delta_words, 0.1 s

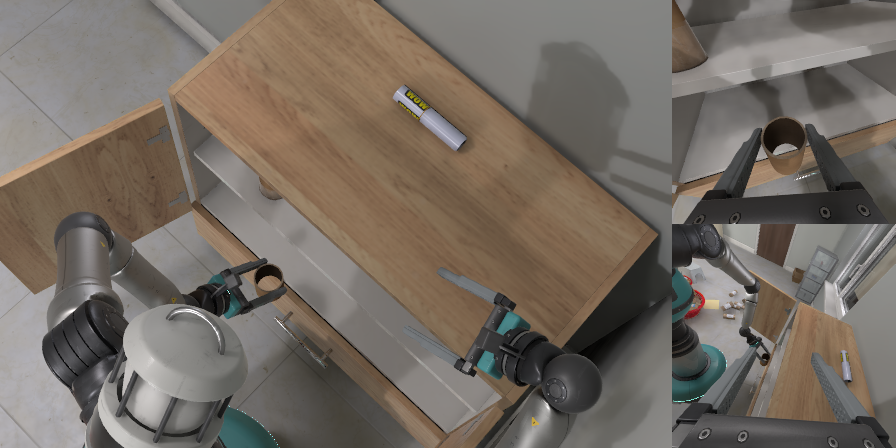R 191 1124 300, -63 54 56, 51 -26 82, 80. L -37 1685 501, 69 54 47, 56 0 -83, 62. Camera 2166, 5 94 34, 100 -6 0

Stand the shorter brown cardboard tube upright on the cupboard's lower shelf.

R down 3 L right 1 down 3 near 1 tipaway 0 close 1
